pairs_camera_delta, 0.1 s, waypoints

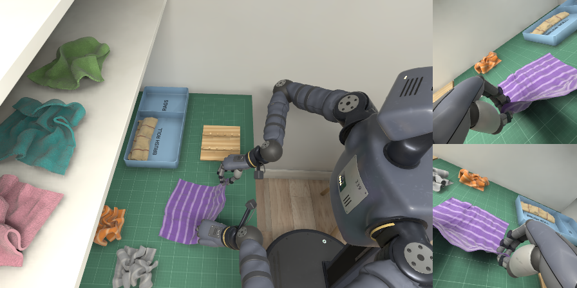R 38 140 1127, -21 73 65, -94 -33 7, 0, tips 16 42 123, 23 55 125, 6 54 125, -10 43 56, -22 42 51. L -21 290 1007, -8 42 90, 94 33 -7, 0, tips 15 -41 123, 23 -54 125, 6 -55 124, -10 -43 56, -22 -42 51. Base. Camera 1840, 0 -63 -78

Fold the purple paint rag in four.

R: position x=-10 y=-5 z=+0 rotation rx=+0.6 ry=-1.1 rz=+0.9 thumb thumb_x=+0 thumb_y=+7 thumb_z=-3 index index_x=-1 index_y=-3 index_z=-1 middle middle_x=+0 middle_y=-3 middle_z=-1 ring ring_x=+0 ring_y=+0 ring_z=+0 little little_x=+0 little_y=+0 little_z=+0 | L: position x=-9 y=-4 z=-1 rotation rx=+0.5 ry=-1.1 rz=+0.9 thumb thumb_x=+1 thumb_y=-7 thumb_z=-2 index index_x=-1 index_y=+3 index_z=-2 middle middle_x=+0 middle_y=+2 middle_z=-1 ring ring_x=+0 ring_y=+0 ring_z=+0 little little_x=+0 little_y=+0 little_z=+0 | base forward=+0 left=+0 turn_left=+0.0
